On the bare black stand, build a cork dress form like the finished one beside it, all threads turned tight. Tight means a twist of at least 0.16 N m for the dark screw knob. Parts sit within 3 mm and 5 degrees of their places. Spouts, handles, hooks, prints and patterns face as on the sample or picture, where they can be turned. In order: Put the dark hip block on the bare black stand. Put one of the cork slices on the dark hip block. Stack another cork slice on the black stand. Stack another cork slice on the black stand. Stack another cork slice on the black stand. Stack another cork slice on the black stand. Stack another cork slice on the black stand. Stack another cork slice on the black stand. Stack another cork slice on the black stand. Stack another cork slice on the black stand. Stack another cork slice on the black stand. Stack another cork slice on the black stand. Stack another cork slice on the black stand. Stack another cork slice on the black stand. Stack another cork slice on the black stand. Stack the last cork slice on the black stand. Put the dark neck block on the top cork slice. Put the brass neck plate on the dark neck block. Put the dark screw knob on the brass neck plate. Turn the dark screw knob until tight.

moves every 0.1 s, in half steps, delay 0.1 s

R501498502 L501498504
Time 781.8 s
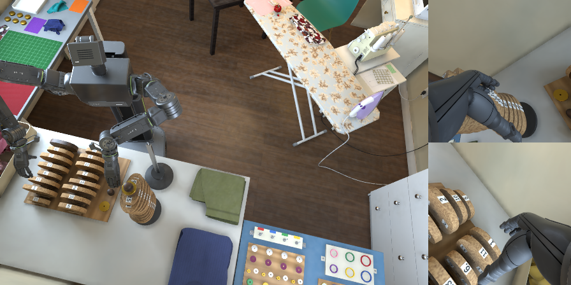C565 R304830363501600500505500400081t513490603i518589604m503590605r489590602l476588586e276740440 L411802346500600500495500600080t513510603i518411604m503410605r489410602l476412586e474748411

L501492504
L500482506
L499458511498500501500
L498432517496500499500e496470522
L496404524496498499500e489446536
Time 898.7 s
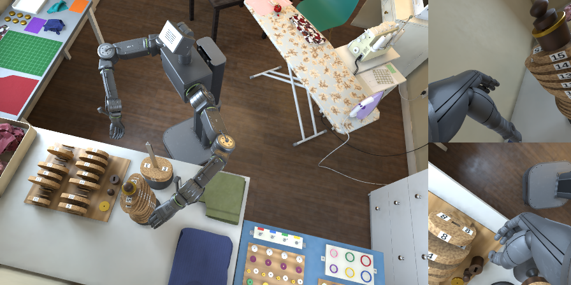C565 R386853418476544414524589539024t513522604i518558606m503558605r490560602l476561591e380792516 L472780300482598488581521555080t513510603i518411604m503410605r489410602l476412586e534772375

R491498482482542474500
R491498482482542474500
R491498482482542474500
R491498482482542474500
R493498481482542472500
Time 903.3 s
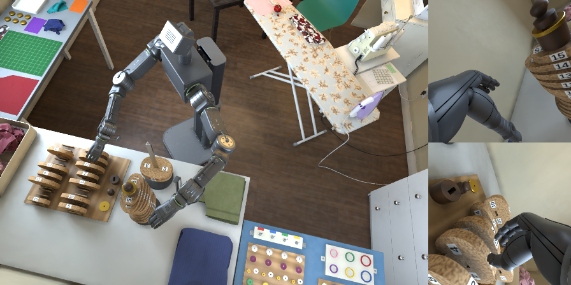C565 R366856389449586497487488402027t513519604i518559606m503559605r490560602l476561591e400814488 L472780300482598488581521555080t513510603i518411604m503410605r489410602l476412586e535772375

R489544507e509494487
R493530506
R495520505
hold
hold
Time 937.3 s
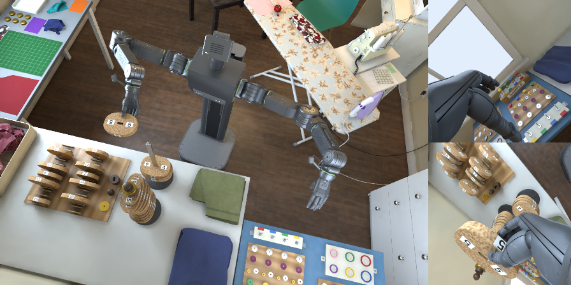C565 R427762402484499401500600499017t513523605i518553606m503552605r490552602l477550592e404760509 L634780325493598480532521592080t513510603i518411604m503410605r489410602l476412586e636772421

B465544499
B469539500
B474532500
B479526500
B484520499
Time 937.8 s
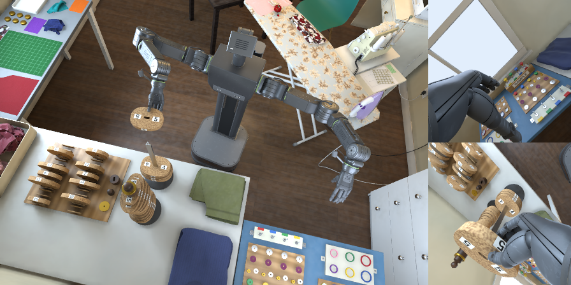C565 R453762410483499401500600499017t512523605i519552605m503552605r490552602l477550592e431760517 L660780332493598480532521592080t513510603i518411604m503410605r489410602l476412586e663772429

B490513499
B496506500
hold
hold
hold
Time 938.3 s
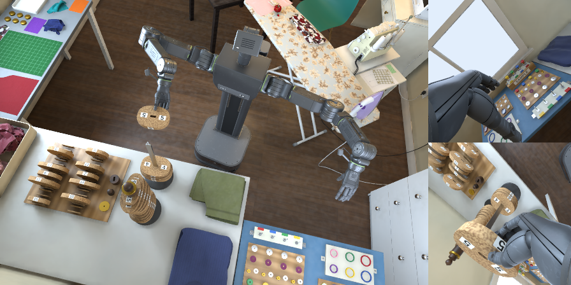C565 R457762411483499401500600499017t512523605i519552605m503552605r490552602l477550592e438760519 L664780333493598480532521592080t513510603i518411604m503410605r489410602l476412586e670772431

hold
hold
hold
hold
Rt500521493i499489496m501497499l500498499
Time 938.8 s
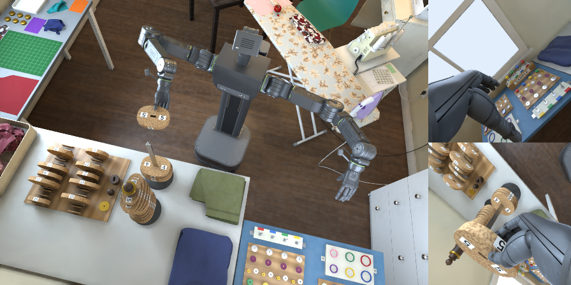C565 R458762412483499401500600499017t512523605i519552605m503552605r490552602l477550592e438760519 L665780334493598480532521592080t513510603i518411604m503410605r489410602l476412586e670772431

hold
hold
hold
R499500488498500501500
R494502469499502502500
R489504439497502503500
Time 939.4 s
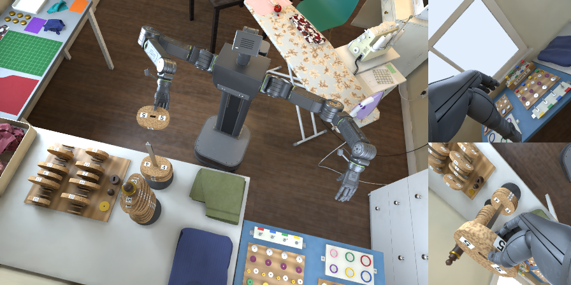C565 R458762412483499401500600499017t513523605i518552605m504552605r490552602l477550591e438760519 L664780334493598480532521592080t513510603i518411604m503410605r489410602l476412586e670772431

R488504416495504505500
R486504404493504506500
R486504402494504508500e521464424
R488504416493502506500
R490504432
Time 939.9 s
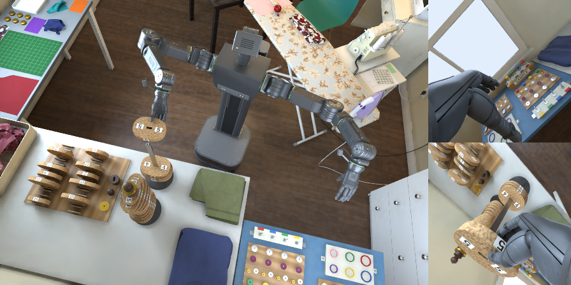C565 R455763393481495402496600496017t513523605i518552605m504552605r490552602l477550591e441753504 L664780333493598480532521592080t513510603i518411604m503410605r489410602l476412586e670772431

R494506454
R494510471
R496514486
R497516497
R499522502
